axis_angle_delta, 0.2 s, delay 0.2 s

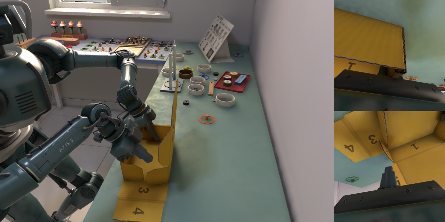R 549 -135 889, 57 23 -79, -10 97 21, 0. L 516 116 783, 51 4 -86, -9 100 0, 9. Base. Camera 721 -722 1415, -16 84 -51, 98 19 0

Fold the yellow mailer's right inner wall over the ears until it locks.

right position: 3.5 -0.4 0.0; rotation: -0.01 0.37 -0.93 1.3; gripper: 0.1
left position: 0.0 0.1 -1.3; rotation: 0.13 -0.99 0.06 1.4; gripper: 0.6
